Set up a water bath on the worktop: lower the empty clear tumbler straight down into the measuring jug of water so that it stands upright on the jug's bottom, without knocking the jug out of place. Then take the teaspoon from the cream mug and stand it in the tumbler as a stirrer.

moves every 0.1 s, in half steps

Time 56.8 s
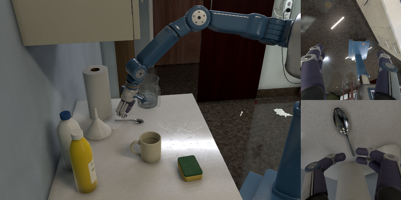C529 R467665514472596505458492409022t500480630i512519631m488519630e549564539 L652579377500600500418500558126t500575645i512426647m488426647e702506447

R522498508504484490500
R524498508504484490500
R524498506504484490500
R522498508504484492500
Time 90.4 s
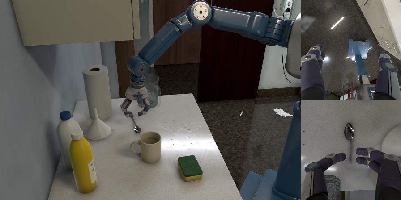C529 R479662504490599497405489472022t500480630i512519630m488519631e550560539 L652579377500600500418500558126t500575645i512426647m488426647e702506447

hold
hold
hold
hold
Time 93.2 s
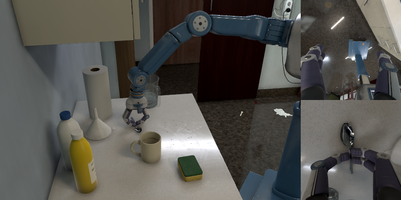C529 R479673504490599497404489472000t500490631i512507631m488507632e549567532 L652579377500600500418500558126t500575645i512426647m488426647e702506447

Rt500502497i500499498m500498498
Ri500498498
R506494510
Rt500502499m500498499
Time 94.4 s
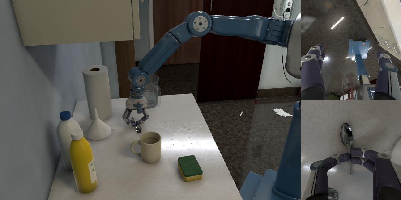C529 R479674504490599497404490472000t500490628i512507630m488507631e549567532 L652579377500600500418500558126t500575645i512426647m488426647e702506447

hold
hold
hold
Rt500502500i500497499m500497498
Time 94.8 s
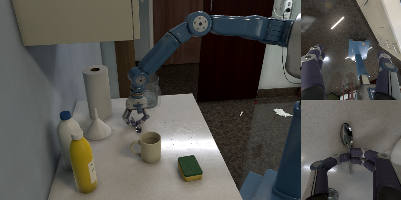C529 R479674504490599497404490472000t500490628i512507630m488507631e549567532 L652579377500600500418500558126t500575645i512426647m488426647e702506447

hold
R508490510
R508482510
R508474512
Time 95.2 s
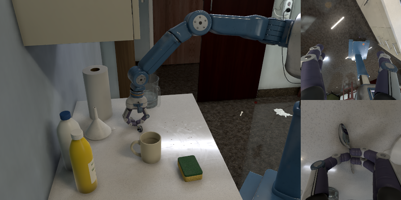C529 R479672504490599497405490472000t500491629i512506630m488505629e549567532 L652579377500600500418500558126t500575645i512426647m488426647e702506447

R508466512t500502499i500498499m500497499
R514464508t500503499i500498499
R520462502t500504498i500498499
R534468492500504500500t500505498i500498499m500498500
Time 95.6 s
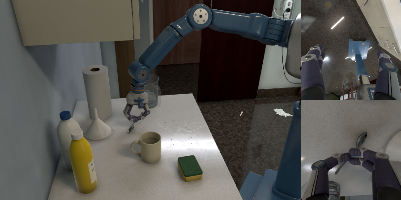C529 R480666503490599497405489472000t500493629i512504629m488503629e550562536 L652579377500600500418500558126t500575645i512426647m488426647e702506447

R548476482t500504497i500498499m500498499
R562482474m500498500
R566484470500504498500t500503498i500497499
R570482468m500498500
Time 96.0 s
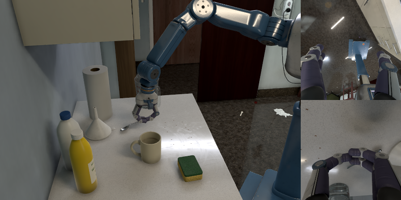C529 R490664496490599496404489474000t500494628i512503629m488503629e552555538 L652579377500600500418500558126t500575645i512426647m488426647e702506447

R570482468
R570482468500504500500m500498499
R568484468t500500501i500500501m500500501
R564484466
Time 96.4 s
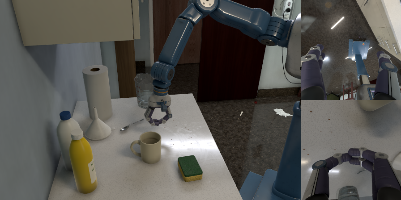C529 R504661485489599496404489476000t500493629i512503630m488503630e554549537 L652579377500600500418500558126t500575645i512426647m488426647e702506447

R562484462500504498500t500501500
R560486454
R554488452498504498500
R548490446
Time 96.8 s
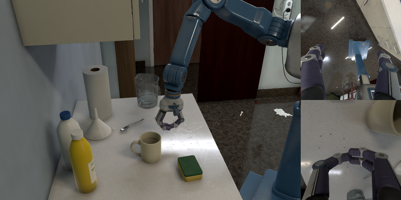C529 R515659474490599496403489478000t500493629i512503630m488503630e558543527 L652579377500600500418500558126t500575645i512426647m488426647e702506447

R544494444498502500500
R538496438498502500500
R532496436498504500500
R526496434
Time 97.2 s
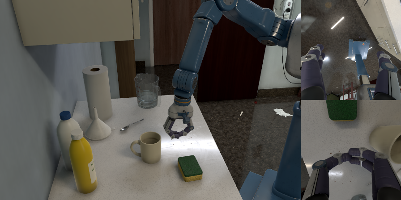C529 R522659459490599495403489480000t500493629i512503630m488503630e564540512 L652579377500600500418500558126t500575645i512426647m488426647e702506447

R524498432498502500500
R522498432498502500500
R522498430498504500500
R522496438
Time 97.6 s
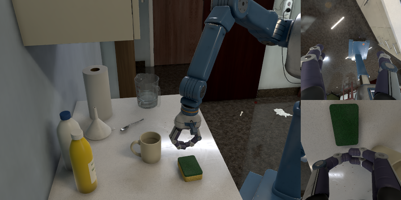C529 R527659443490599495402489482000t500493629i512503630m488503630e571542497 L652579377500600500418500558126t500575645i512426647m488426647e702506447

R520496448498502500500
R514496464
R508498478
R504498492
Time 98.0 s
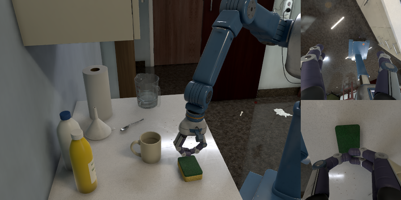C529 R529659435490599495402489482000t500493629i512503630m488503630e576544490 L652579377500600500418500558126t500575645i512426647m488426647e702506447

R502498500498502500500
hold
hold
hold
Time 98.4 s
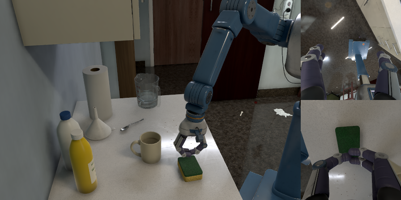C529 R529659435490599494402489483000t500493629i512503630m488503630e576545489 L652579377500600500418500558126t500575645i512426647m488426647e702506447

hold
hold
hold
hold
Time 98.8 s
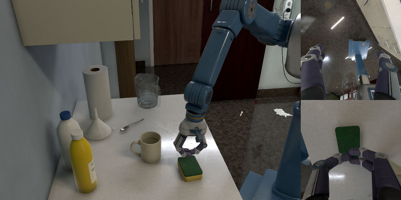C529 R529659435490599494402489483000t500493629i512503630m488503630e576545489 L652579377500600500418500558126t500575645i512426647m488426647e702506447

hold
hold
hold
hold
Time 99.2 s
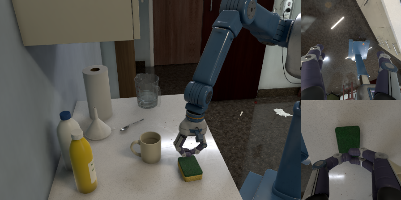C529 R529659435490599494402489483000t500493629i512503630m488503630e576545489 L652579377500600500418500558126t500575645i512426647m488426647e702506447

hold
hold
hold
hold
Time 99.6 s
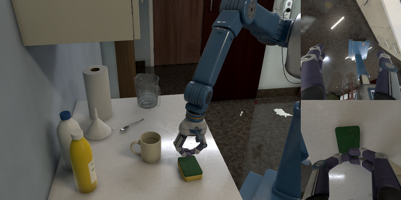C529 R529659435490599494402489483000t500493629i512503630m488503630e576545489 L652579377500600500418500558126t500575645i512426647m488426647e702506447

hold
hold
hold
hold
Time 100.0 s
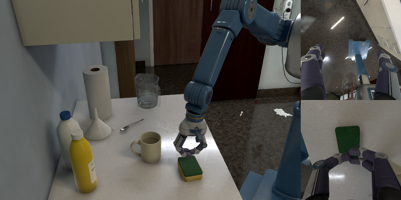C529 R529659435490599494402489483000t500493629i512503630m488503630e576545489 L652579377500600500418500558126t500575645i512426647m488426647e702506447

hold
hold
hold
hold
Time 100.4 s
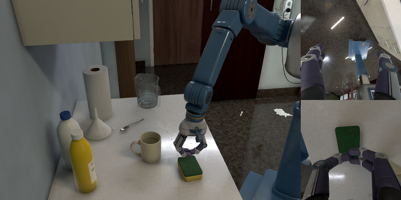C529 R529659435490599494402489483000t500493629i512503630m488503630e576545489 L652579377500600500418500558126t500575645i512426647m488426647e702506447

hold
hold
hold
hold
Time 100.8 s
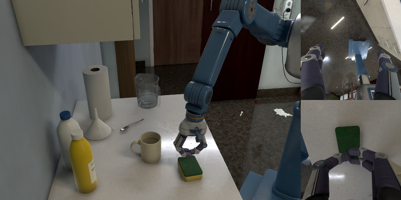C529 R529659435490599494402489483000t500493629i512503630m488503630e576545489 L652579377500600500418500558126t500575645i512426647m488426647e702506447

hold
hold
hold
hold
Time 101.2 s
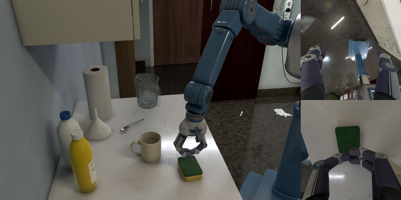C529 R529659435490599494402489483000t500493629i512503630m488503630e576545489 L652579377500600500418500558126t500575645i512426647m488426647e702506447

hold
hold
hold
hold
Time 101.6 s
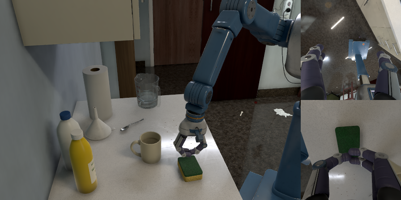C529 R529659435490599494402489483000t500493629i512503630m488503630e576545489 L652579377500600500418500558126t500575645i512426647m488426647e702506447

hold
hold
hold
hold
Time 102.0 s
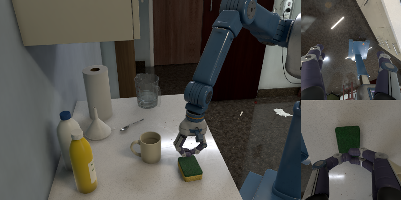C529 R529659435490599494402489483000t500493629i512503630m488503630e576545489 L652579377500600500418500558126t500575645i512426647m488426647e702506447

hold
hold
hold
hold
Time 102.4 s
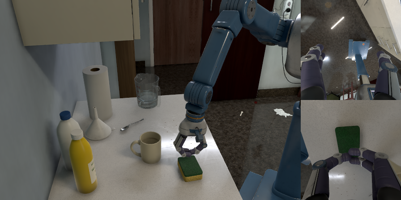C529 R529659435490599494402489483000t500493629i512503630m488503630e576545489 L652579377500600500418500558126t500575645i512426647m488426647e702506447

hold
hold
hold
hold
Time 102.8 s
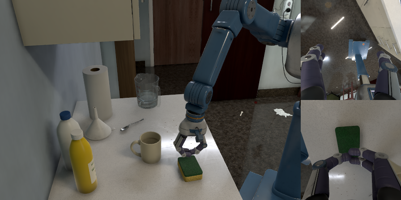C529 R529659435490599494402489483000t500493629i512503630m488503630e576545489 L652579377500600500418500558126t500575645i512426647m488426647e702506447

hold
hold
hold
hold
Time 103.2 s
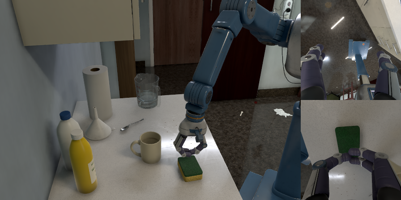C529 R529659435490599494402489483000t500493629i512503630m488503630e576545489 L652579377500600500418500558126t500575645i512426647m488426647e702506447

hold
hold
hold
hold
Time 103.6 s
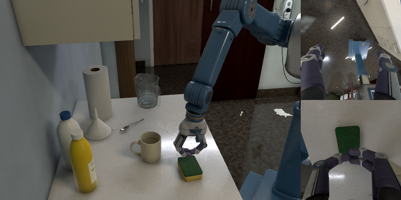C529 R529659435490599494402489483000t500493629i512503630m488503630e576545489 L652579377500600500418500558126t500575645i512426647m488426647e702506447

hold
hold
hold
hold
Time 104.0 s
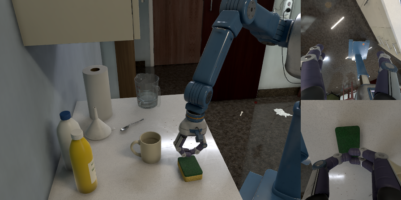C529 R529659435490599494402489483000t500493629i512503630m488503630e576545489 L652579377500600500418500558126t500575645i512426647m488426647e702506447

hold
hold
hold
hold
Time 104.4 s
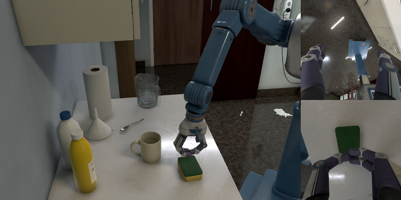C529 R529659435490599494402489483000t500493629i512503630m488503630e576545489 L652579377500600500418500558126t500575645i512426647m488426647e702506447

hold
hold
hold
hold
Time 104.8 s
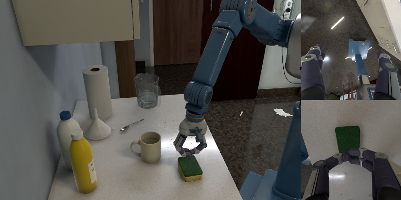C529 R529659435490599494402489483000t500493629i512503630m488503630e576545489 L652579377500600500418500558126t500575645i512426647m488426647e702506447

hold
hold
hold
hold
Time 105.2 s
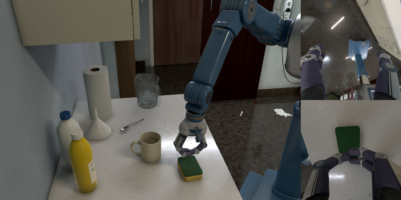C529 R529659435490599494402489483000t500493629i512503630m488503630e576545489 L652579377500600500418500558126t500575645i512426647m488426647e702506447

hold
hold
hold
hold
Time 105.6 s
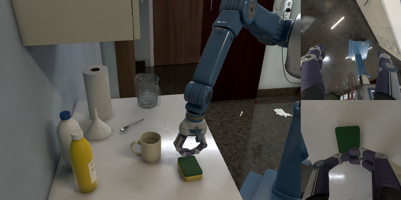C529 R529659435490599494402489483000t500493629i512503630m488503630e576545489 L652579377500600500418500558126t500575645i512426647m488426647e702506447

hold
hold
hold
hold
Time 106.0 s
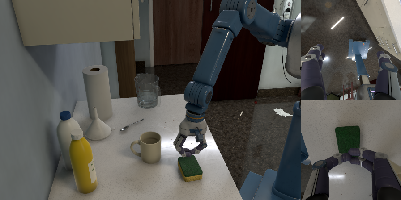C529 R529659435490599494402489483000t500493629i512503630m488503630e576545489 L652579377500600500418500558126t500575645i512426647m488426647e702506447

hold
hold
hold
hold
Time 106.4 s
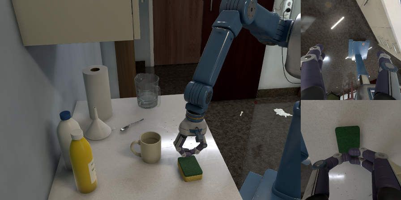C529 R529659435490599494402489483000t500493629i512503630m488503630e576545489 L652579377500600500418500558126t500575645i512426647m488426647e702506447

hold
hold
hold
hold
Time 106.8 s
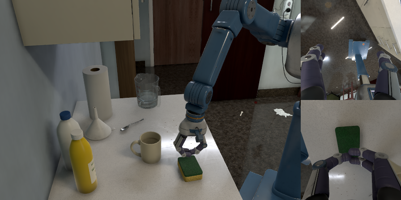C529 R529659435490599494402489483000t500493629i512503630m488503630e576545489 L652579377500600500418500558126t500575645i512426647m488426647e702506447

hold
hold
hold
hold
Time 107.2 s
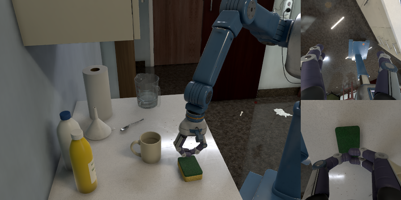C529 R529659435490599494402489483000t500493629i512503630m488503630e576545489 L652579377500600500418500558126t500575645i512426647m488426647e702506447

hold
hold
hold
hold
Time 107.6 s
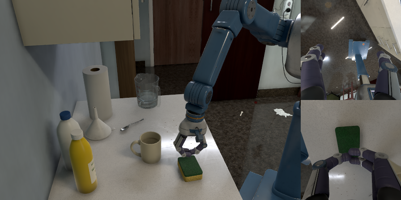C529 R529659435490599494402489483000t500493629i512503630m488503630e576545489 L652579377500600500418500558126t500575645i512426647m488426647e702506447

hold
hold
hold
hold
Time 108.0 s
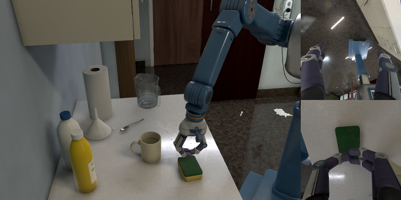C529 R529659435490599494402489483000t500493629i512503630m488503630e576545489 L652579377500600500418500558126t500575645i512426647m488426647e702506447

hold
hold
hold
hold
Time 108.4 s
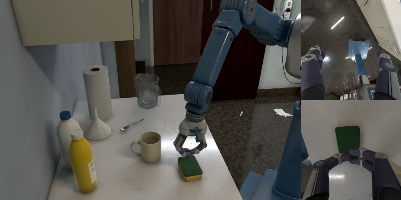C529 R529659435490599494402489483000t500493629i512503630m488503630e576545489 L652579377500600500418500558126t500575645i512426647m488426647e702506447

hold
hold
hold
hold
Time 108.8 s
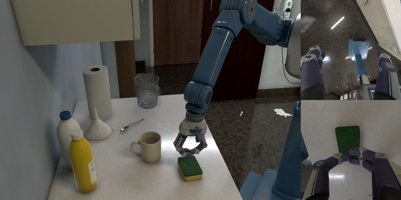C529 R529659435490599494402489483000t500493629i512503630m488503630e576545489 L652579377500600500418500558126t500575645i512426647m488426647e702506447

hold
hold
hold
hold
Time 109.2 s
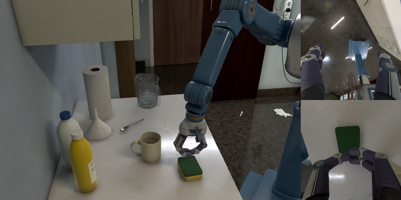C529 R529659435490599494402489483000t500493629i512503630m488503630e576545489 L652579377500600500418500558126t500575645i512426647m488426647e702506447

R502486506t500500499i500501500m500501500
R502474506t500495500i500506501m500506501
R500456508t500489501i500512501m500512501
R498444512t500487501i500514500m500514500
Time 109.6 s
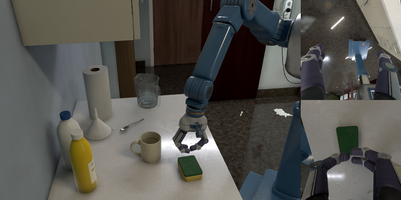C529 R529654435490599494402489483002t500489629i512508631m488508631e577542491 L652579377500600500418500558126t500575645i512426647m488426647e702506447

R488438524498508500500i500511500m500511500
R474440542498514500500
R456450566496522500500t500499499
R444460582496528498500
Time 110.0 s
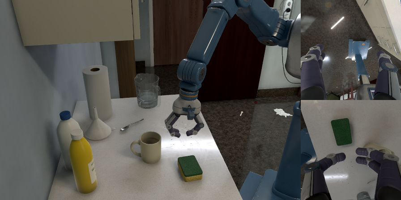C529 R524643442490599492401489491022t500480630i512519631m488519631e574534501 L652579377500600500418500558126t500575645i512426647m488426647e702506447

R436476592496532498500
R434492596496534498500
R438514594496534500500
R438528594496534500500
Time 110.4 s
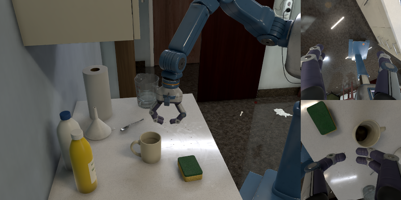C529 R510642461490599490402492517022t500480629i512519631m488519631e564536519 L652579377500600500418500558126t500575645i512426647m488426647e702506447

R440538592498534500500
R442540590498532498500
R444540590496532498500
R442540592496532500500
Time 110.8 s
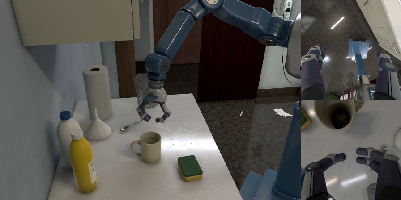C529 R497651477490599488408496539022t500480629i512519631m488519631e557544531 L652579377500600500418500558126t500575645i512426647m488426647e702506447

R444540594496532500500
R446538592496532500500
R448536590496532500500
R448534586498530500500
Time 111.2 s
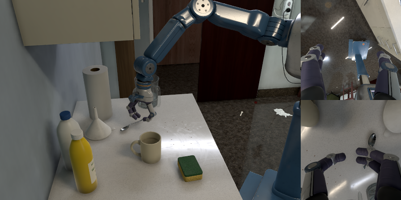C529 R484660494489598486419499558022t500480629i512519631m488519631e552555539 L652579377500600500418500558126t500575645i512426647m488426647e702506447

R454532580498528500500
R464524566498524500500
R478514550498518500500
R488506534
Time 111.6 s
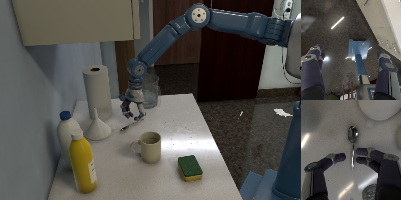C529 R476666504488598486428501569022t500480629i512519631m488519631e550563541 L652579377500600500418500558126t500575645i512426647m488426647e702506447

R500498522500506502500
hold
hold
hold
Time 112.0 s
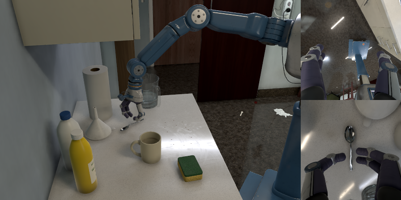C529 R475666505487598486429501570022t500480629i512519631m488519631e549564541 L652579377500600500418500558126t500575645i512426647m488426647e702506447

hold
hold
hold
hold
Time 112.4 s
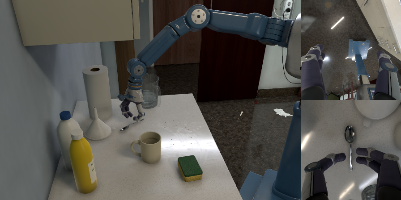C529 R475666505487598486429500570022t500480629i512519631m488519631e549564541 L652579377500600500418500558126t500575645i512426647m488426647e702506447

hold
hold
hold
hold
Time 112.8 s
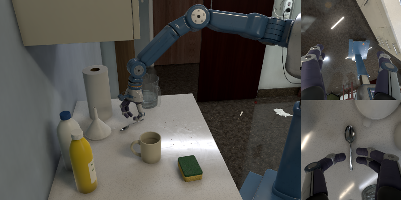C529 R475666505487598486429500570022t500480629i512519631m488519631e549564541 L652579377500600500418500558126t500575645i512426647m488426647e702506447

hold
hold
hold
hold
